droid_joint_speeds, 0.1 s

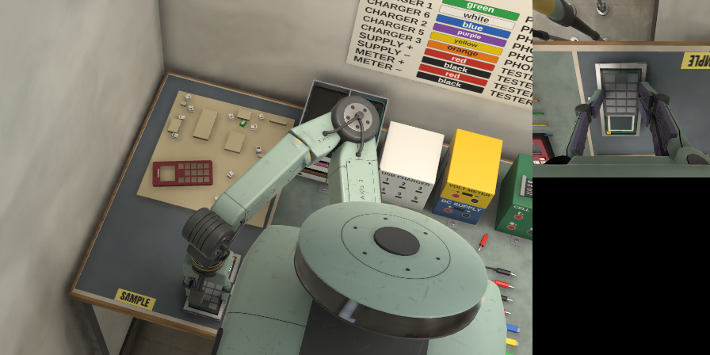R joints -10 100 -75 142 -72 91 -26, 261 285 36, 0 0 -100, 2 100 0, 56. Torso joints 576. Base. Camera -330 93 1525, 50 9 -86, 26 -97 5

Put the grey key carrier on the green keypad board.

[0.00, 0.00, 0.00, 0.00, 0.00, 0.00, 0.00, 0.56, 0.000, 0.000, 0.000, 0.00]
